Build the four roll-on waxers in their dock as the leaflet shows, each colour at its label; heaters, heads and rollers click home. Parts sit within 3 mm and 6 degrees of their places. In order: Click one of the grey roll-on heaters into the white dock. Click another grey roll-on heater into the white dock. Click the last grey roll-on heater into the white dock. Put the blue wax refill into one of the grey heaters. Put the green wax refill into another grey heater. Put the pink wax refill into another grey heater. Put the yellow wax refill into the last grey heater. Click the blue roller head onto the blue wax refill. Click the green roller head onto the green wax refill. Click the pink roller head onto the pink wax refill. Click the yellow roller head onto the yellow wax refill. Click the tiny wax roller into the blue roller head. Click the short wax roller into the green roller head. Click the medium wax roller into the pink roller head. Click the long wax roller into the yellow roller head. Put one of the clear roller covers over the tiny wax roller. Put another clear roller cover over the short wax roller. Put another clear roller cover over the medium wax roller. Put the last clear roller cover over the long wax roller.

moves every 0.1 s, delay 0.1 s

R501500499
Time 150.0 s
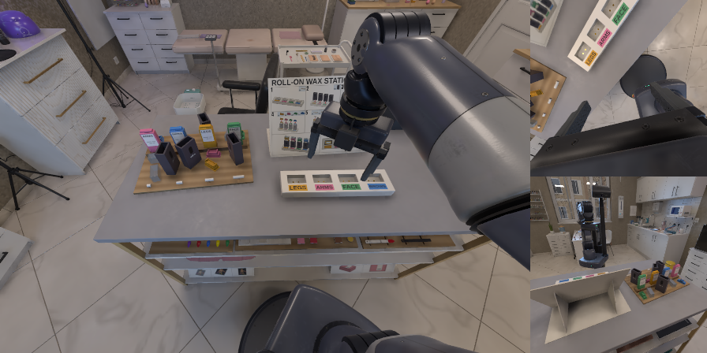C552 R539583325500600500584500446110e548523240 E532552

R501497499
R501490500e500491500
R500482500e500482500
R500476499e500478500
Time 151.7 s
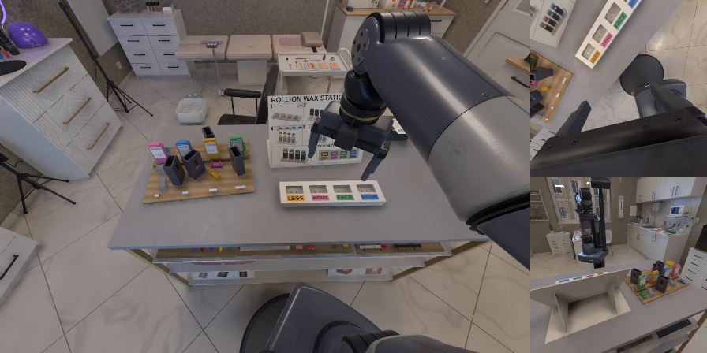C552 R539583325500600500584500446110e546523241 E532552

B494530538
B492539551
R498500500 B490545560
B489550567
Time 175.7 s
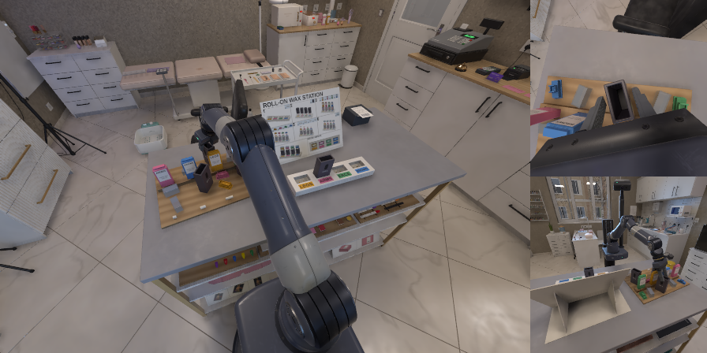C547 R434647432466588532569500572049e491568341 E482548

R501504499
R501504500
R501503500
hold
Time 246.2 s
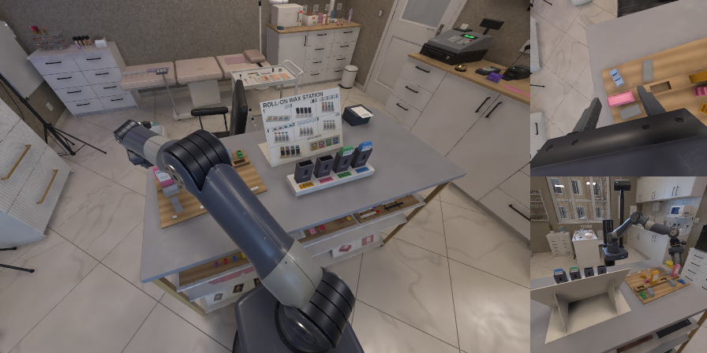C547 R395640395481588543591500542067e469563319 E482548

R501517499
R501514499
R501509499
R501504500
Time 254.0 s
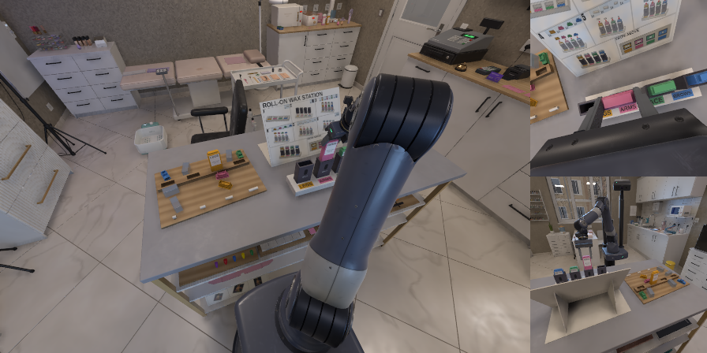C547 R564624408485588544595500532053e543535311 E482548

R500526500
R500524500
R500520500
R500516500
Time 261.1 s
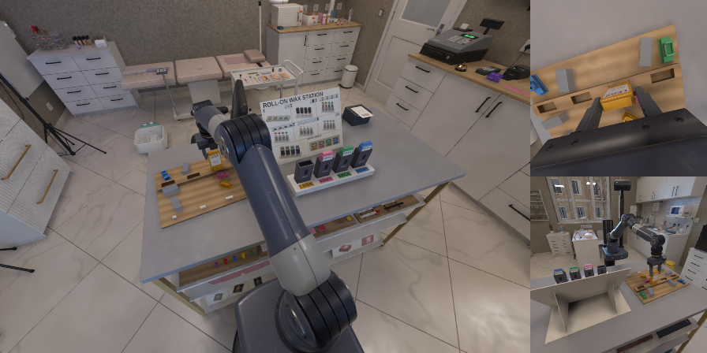C547 R445648417493599515591500542054e490565338 E482548

R501499499501500500490
R501499500500500500490
R501499500500500500490
hold
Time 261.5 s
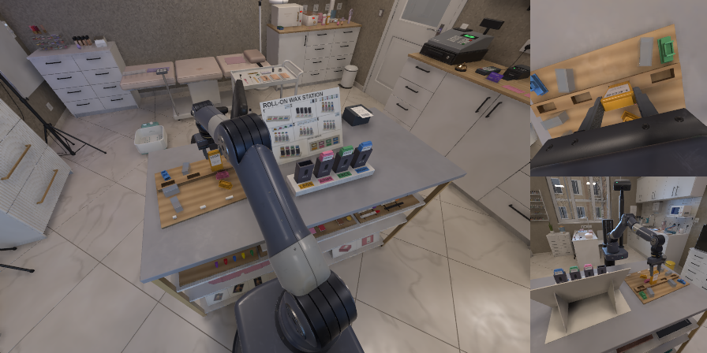C547 R445648417493599515591500542053e490565337 E482548

hold
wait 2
R501488500
R502475499
R507462498
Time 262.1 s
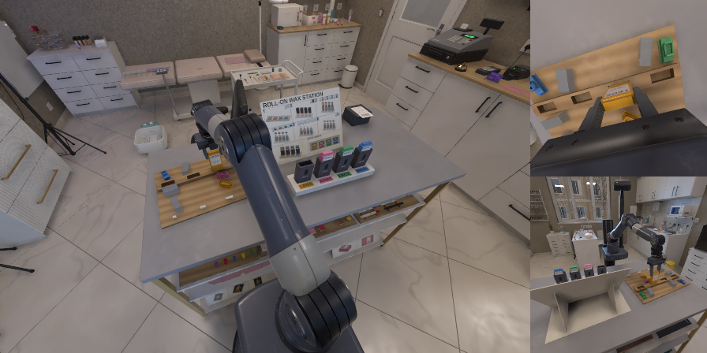C547 R445643417493599515591499542053e490563336 E482548

R515457496
R531459494500501500500
R547467491500502500500
R557475489
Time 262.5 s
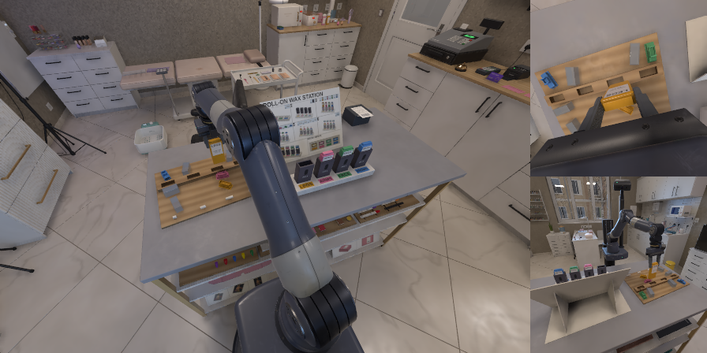C547 R458626415493599516591499541053e498552330 E482548

R559481489500502500500
R560485489
R561486488499502500500
R561487488500502500500
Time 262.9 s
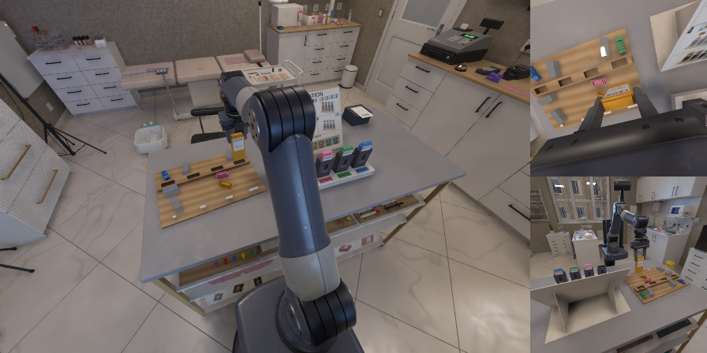C547 R480620411493598516592500539053e511541322 E482548

R561488488500502500500
R560488488500502499500
R560488488500502499500
R561488488500502500500
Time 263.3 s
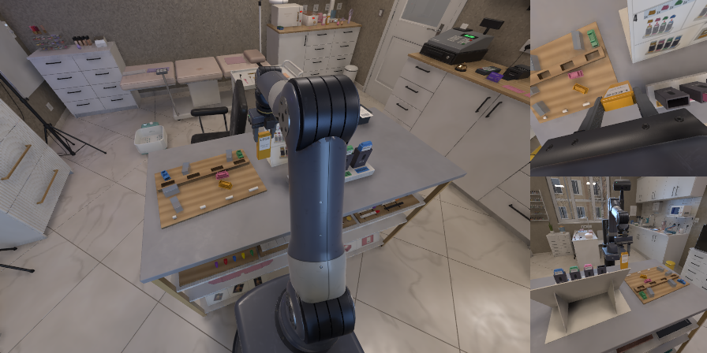C547 R506615406494598516593500536053e522535314 E482548

R560489489500502500500
R554491490500502499500
R548493491500502499500
R540496492
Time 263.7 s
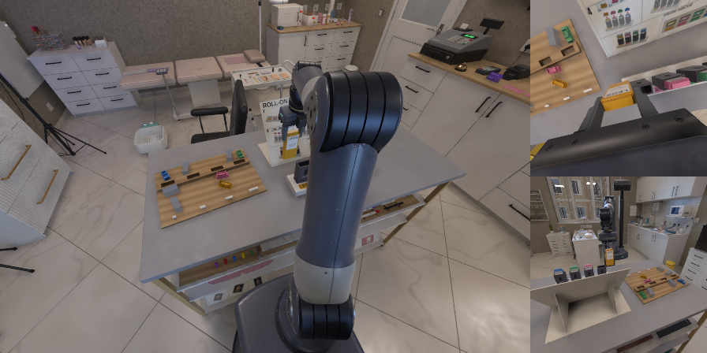C547 R530611401494598516594500533053e529532309 E482548

R532499494500501500500
R519505496
R507509498
R501507499
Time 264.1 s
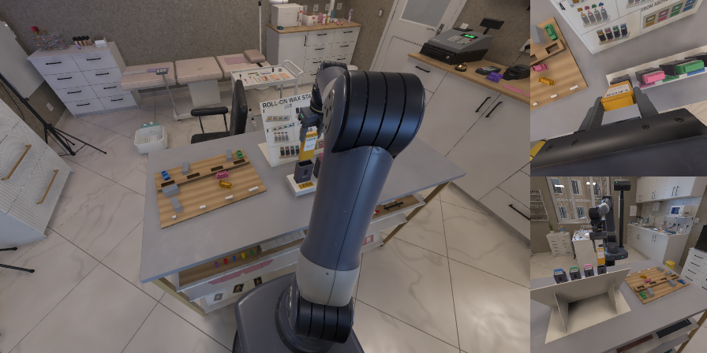C547 R542612399494598517595500532053e532532308 E482548

hold
hold
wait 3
R499499500
hold
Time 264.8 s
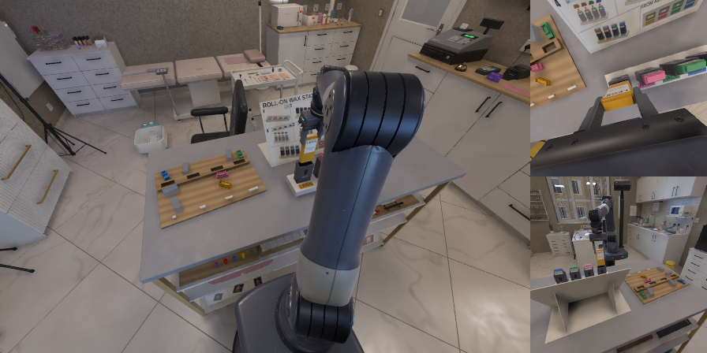C547 R541614399494598517595500532053e532533309 E482548

hold
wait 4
R501504498
R501509497
R501509498
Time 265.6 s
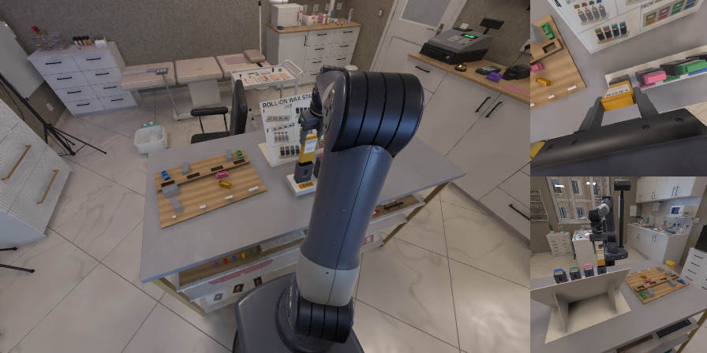C547 R542615399495598517595500532053e532533309 E482548

R500507499
R500507500
R500507499
hold
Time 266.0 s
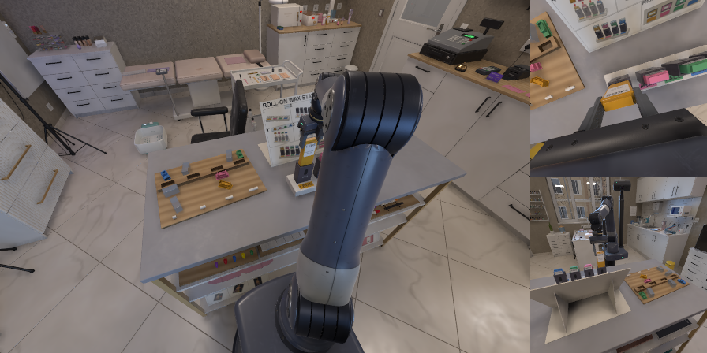C547 R542619399495598517595500532053e532533310 E482548

hold
hold
R500507500
R500516500
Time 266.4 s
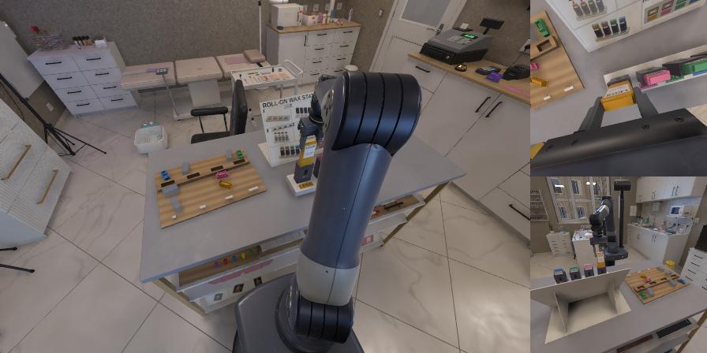C547 R542622399495598517595500532053e532533310 E482548

R500523499
R500526499
R501525499
R501524499
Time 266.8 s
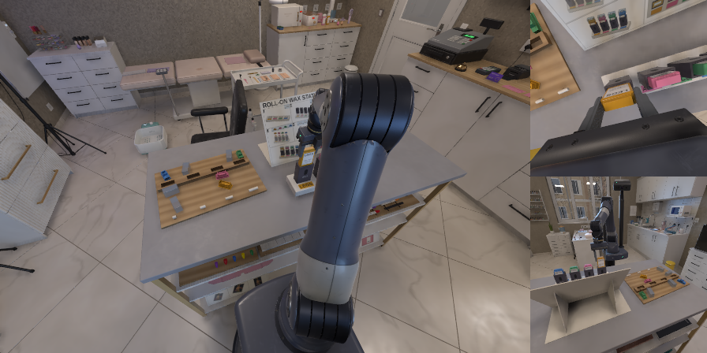C547 R542632399495598516595500532053e533535314 E482548

R500520500
R500516500
R500511499
R501507499
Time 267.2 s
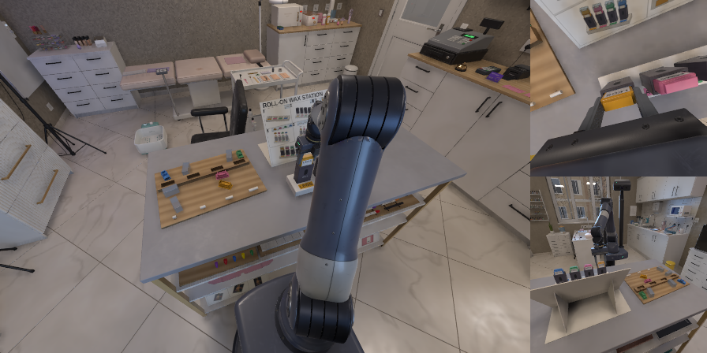C547 R542639399495598517595500532053e534537317 E482548

R501504499
hold
hold
R500499500
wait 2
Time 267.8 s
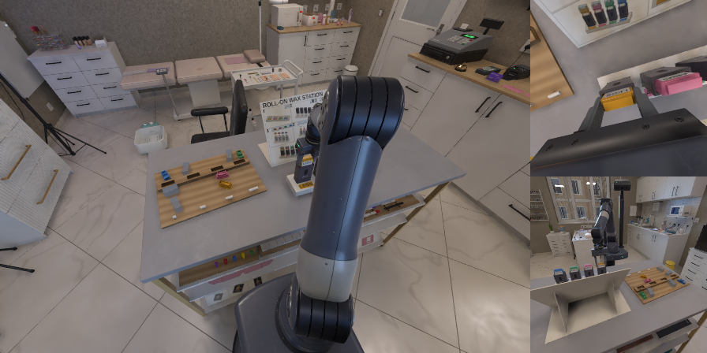C547 R541640399495598516595500532053e534537318 E482548

hold
R501500499500500500514
hold
hold
